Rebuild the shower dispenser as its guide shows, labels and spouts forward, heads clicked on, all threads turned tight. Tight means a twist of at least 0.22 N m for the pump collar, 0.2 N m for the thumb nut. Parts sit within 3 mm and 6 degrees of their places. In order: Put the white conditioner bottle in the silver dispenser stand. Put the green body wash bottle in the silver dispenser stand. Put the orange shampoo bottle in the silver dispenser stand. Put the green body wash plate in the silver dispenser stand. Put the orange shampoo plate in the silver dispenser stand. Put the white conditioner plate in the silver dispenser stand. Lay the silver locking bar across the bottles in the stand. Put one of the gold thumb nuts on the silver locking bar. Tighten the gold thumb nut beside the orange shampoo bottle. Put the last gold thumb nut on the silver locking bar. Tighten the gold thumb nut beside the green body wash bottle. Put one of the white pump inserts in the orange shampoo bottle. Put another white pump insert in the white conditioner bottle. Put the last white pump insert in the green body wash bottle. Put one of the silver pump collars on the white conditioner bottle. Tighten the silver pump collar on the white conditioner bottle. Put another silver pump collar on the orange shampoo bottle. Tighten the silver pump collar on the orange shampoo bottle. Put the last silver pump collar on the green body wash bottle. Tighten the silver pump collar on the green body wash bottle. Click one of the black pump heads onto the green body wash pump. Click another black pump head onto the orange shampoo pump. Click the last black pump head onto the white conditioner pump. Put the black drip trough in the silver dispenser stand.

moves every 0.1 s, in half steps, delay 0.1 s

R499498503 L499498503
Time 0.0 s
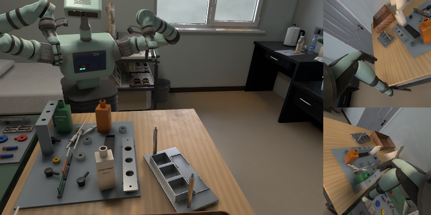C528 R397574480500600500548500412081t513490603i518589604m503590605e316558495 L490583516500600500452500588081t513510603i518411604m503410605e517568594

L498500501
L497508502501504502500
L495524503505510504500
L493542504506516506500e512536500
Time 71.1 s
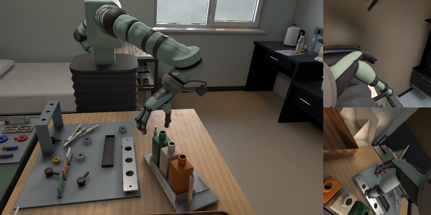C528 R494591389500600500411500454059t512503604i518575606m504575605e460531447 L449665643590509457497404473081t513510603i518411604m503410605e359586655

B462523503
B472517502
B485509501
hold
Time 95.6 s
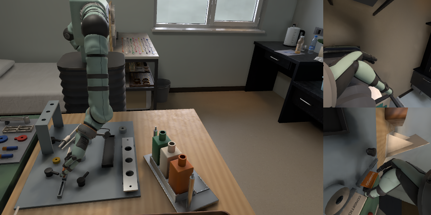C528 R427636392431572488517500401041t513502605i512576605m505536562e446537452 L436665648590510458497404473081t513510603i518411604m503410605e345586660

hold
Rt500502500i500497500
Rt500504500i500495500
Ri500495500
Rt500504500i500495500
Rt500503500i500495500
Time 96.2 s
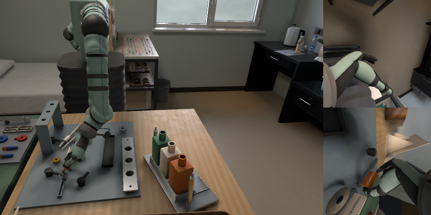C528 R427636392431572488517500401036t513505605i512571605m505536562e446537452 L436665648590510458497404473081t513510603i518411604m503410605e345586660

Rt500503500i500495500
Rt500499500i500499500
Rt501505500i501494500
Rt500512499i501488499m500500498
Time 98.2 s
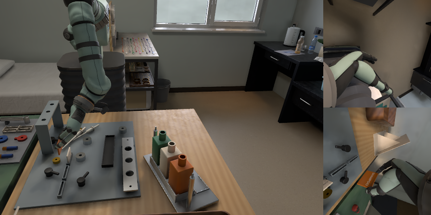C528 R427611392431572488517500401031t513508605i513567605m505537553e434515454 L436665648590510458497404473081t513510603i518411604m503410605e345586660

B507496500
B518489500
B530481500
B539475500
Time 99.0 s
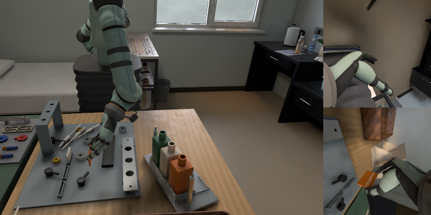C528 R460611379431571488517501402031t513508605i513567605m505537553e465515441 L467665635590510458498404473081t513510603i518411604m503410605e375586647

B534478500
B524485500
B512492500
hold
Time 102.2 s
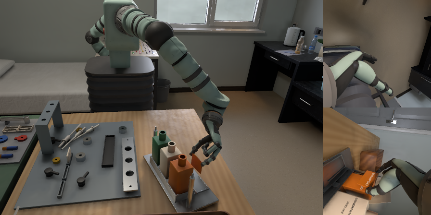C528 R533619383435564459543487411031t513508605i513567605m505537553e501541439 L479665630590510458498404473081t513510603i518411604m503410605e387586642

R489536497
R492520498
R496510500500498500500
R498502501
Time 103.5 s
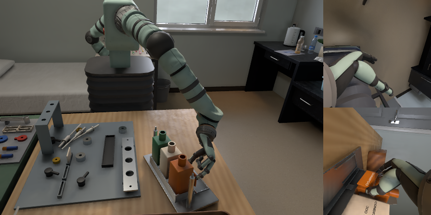C528 R530628382436565459544486411031t513508605i513567605m505537553e501547439 L479665630590510458498404473081t513510603i518411604m503410605e387586642

R498506501499500503500
R499504503
R499500506
R500498507499500503500
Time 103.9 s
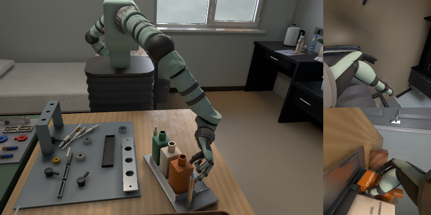C528 R529630382435564459544487411031t512508605i513567605m505537553e501548440 L479665630590510458498404473081t513510603i518411604m503410605e387586642

R500500504500500504500
R501502502501500506500
R503504501505502508500
R503504498509502511500
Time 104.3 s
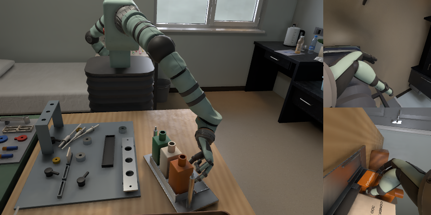C528 R529631382433562459544489411031t512509605i512567605m505537553e503550441 L479665630590510458498404473081t513510603i518411604m503410605e387586642

R502506496512500511500
R501506497511500510500
R501506497508502505500
R499506498504502500500
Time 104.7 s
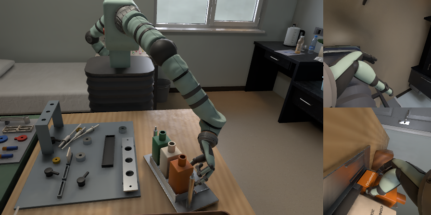C528 R529633381428560465544499410031t512509605i512567605m505537553e504553442 L479665630590510458498404473081t513510603i518411604m503410605e387586642

R497504499505500492500
R498504501506500487500
R497502499506500487500
R497500499506500487500
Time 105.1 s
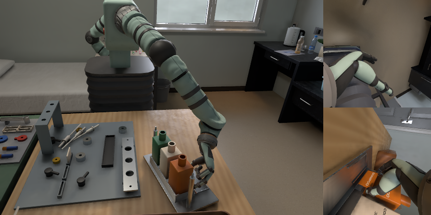C528 R529635381431565468543501410031t512508605i512567605m505537553e502552441 L479665630590510458498404473081t513510603i518411604m503410605e387586642

R498500501504500491500
hold
hold
hold
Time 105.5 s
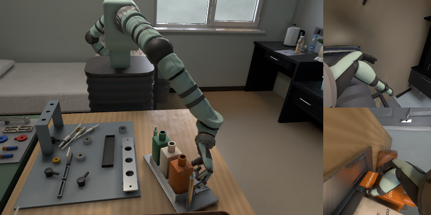C528 R529635381435570469543500410031t511509605i512567605m505537553e501551440 L479665630590510458498404473081t513510603i518411604m503410605e387586642

hold
hold
R498498501t504517498
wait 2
Rt503513499i501486498
Rt501504500i500495500
Rt500499500i500501500
Rt500499500i500501500
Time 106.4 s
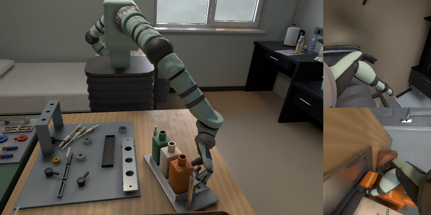C528 R529635380435570469543500410032t511508604i512568605m505537553e501551440 L479665630590510458498404473081t513510603i518411604m503410605e387586642

Rt500498500i500502500
Ri500502500
hold
Rt501499500
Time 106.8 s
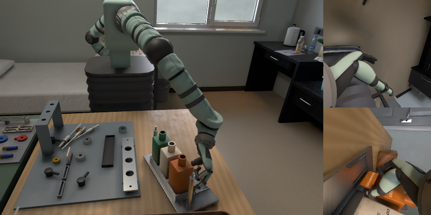C528 R529635381435569469543500410035t510506604i512570605m505537553e501551440 L479665630590510458498404473081t513510603i518411604m503410605e387586642

R501496502t501499500i501501500
R504486502i501501500
R505474504t501499500
R507456503t501501500i500501500m500499503
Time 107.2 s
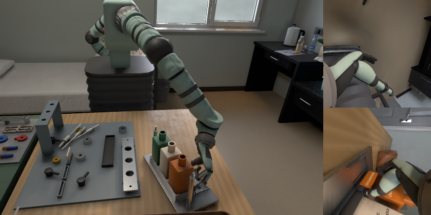C528 R529634381435570469543500410037t511505604i513571605m505537553e500549439 L479665630590510458498404473081t513510603i518411604m503410605e387586642

R507440503m500499506
R505426504502500499500t501501500m500499506
R500412504t501501500m500500505
R499402503m500500504
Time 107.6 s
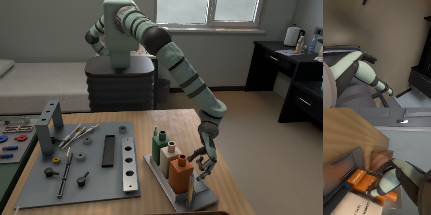C528 R530620381436570469544500410036t512506604i513572605m505536558e496537437 L479665630590510458498404473081t513510603i518411604m503410605e387586642

R500398500
R500402500m500500502
R501410502
R501424502
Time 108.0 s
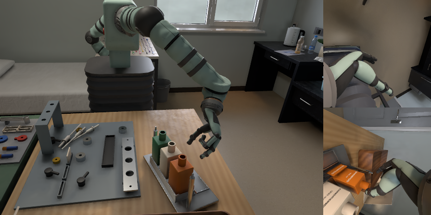C528 R530599381436570469543500410035t512506604i513572605m505536562e490523436 L478665630590510458498404473081t513510603i518411604m503410605e387586642

R501440502
R501456502
R501470502
R502484503
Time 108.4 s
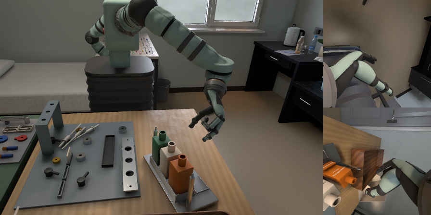C528 R530588381436570470543501410035t512506604i513572605m505536562e487519436 L478665630590510458498404473081t513510603i518411604m503410605e387586642

hold
hold
B499500500
B492501500
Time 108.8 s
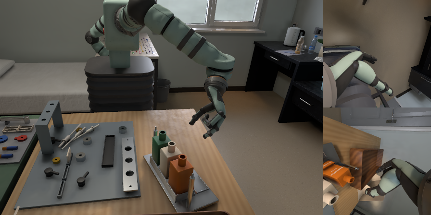C528 R530587381435570470543501410035t512506604i513572605m505536562e487519436 L478665630590510458498404473081t513510603i518411604m503410605e387586642

B478503500
B463506500
B452507500
B446508500
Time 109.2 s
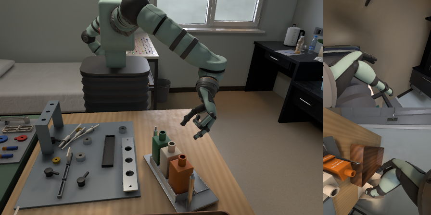C528 R517587381435570470543501410035t512506604i513572605m505536562e471518436 L465665630590510458498404473081t513510603i518411604m503410605e372586641

B445508500
B450507500
B461506500
R518502503 B475504500
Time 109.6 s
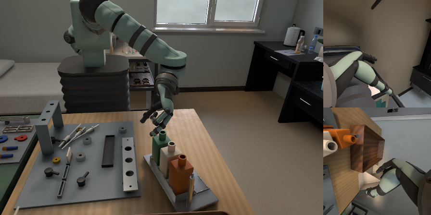C528 R491586380436571470543500410035t512506604i513572605m505536562e451519436 L440665629590509458497404473081t513510603i518411604m503410605e351586641

B489502500
hold
hold
hold
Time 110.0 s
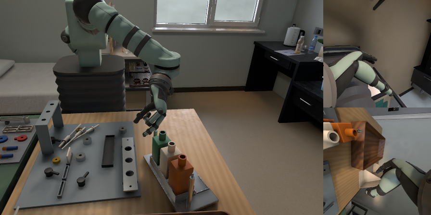C528 R492587380435570470543501410035t512506604i513572605m505536562e448519436 L440665630590510458498404473081t513510603i518411604m503410605e349586642

hold
hold
hold
hold
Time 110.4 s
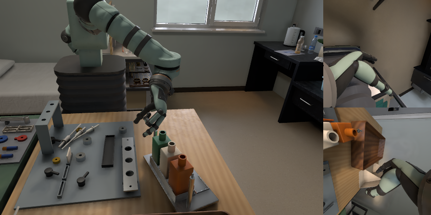C528 R490587380436570470543501410035t512506604i513572605m505536562e447518436 L439665629590509458497404473081t513510603i518411604m503410605e348586641

hold
hold
R493504507500502500500t501497500i500503500
R475510513t501496500i500505500
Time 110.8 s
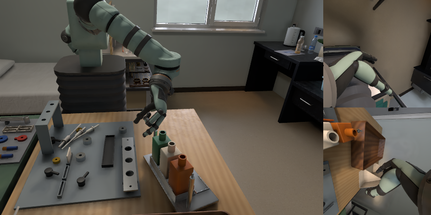C528 R490588380435570470543501410036t512506604i513572605m505536562e447518436 L439665629590510458498404473081t513510603i518411604m503410605e348586641

R459518521500504500500t500496500i500504500
R446528527500508500500
R433536532500510500500t500499500
R424544538500510500500
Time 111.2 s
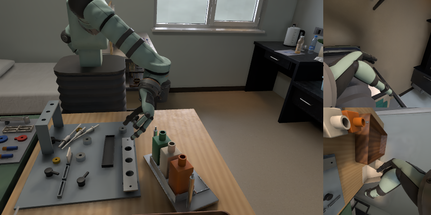C528 R478594386434570473539500408041t513502604i513576605m505536562e443515436 L439665629590510458497404473081t513510603i518411604m503410605e348586641

R418548539500510500500
R415550541500512500500
R415550541500512500500
R415548541500512500500
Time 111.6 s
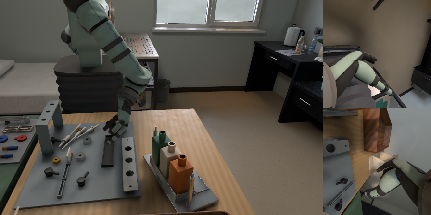C528 R459606394433570478531500405041t513502604i513576605m505536562e440513436 L439665629590510458498404473081t513510603i518411604m503410605e348586641

R415548541501510502500
R413550542501510502500
R416548543500512500500
R419546541500512500500
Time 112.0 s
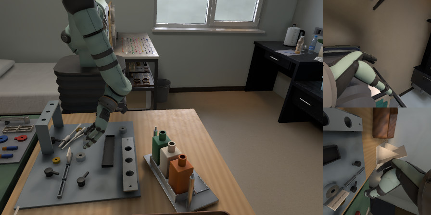C528 R440618403431570483524500403041t513502604i513576605m505536562e441516435 L439665629590510458497404473081t513510603i518411604m503410605e348586641

R430542534502510499500
R443534529500508500500
R462524522500506500500
R478516514
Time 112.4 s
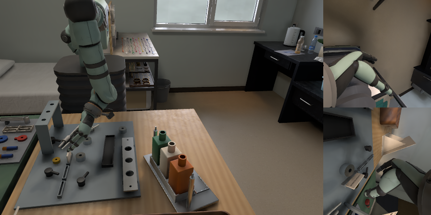C528 R427626409430571487518500402041t513502604i513576605m505536562e442521434 L439665629590510458497404473081t513510603i518411604m503410605e348586641

R491508508
R496502505
hold
hold
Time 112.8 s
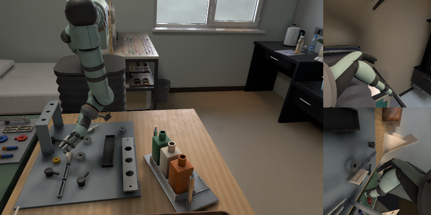C528 R425628410430571488517500402041t513502604i513576605m505536562e442523433 L439665629590510458497404473081t513510603i518411604m503410605e348586641

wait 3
R501508502
R500518500500502500500
R500524500
R501528502
